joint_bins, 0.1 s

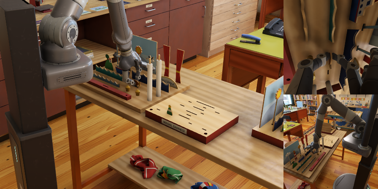R joints -34 48 -4 118 35 -4 -17, 525 249 54, 29 8 -95, 92 27 30, 0, tips 0 -13 175, 30 120 161, 0 9 177, -30 120 161. Torso joints 873. Base. Camera -412 -1423 917, 45 77 -44, 86 -50 0

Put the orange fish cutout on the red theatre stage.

128 127 128 128 128 128 128 0 128 128 128 128 126 130 128 128 128 128 125 130 128 128 128 128
